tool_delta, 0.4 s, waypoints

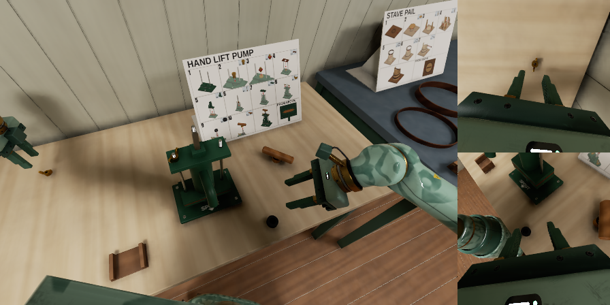R 159 469 234, -67 74 8, 12 0 99, 54. L -604 495 362, 0 100 -1, -18 1 98, 36. Base. Head 9 52. Camera 583, 0 79 62, 100 0 0

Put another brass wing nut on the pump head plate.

R500500500 L503502573500500499500 B500500500
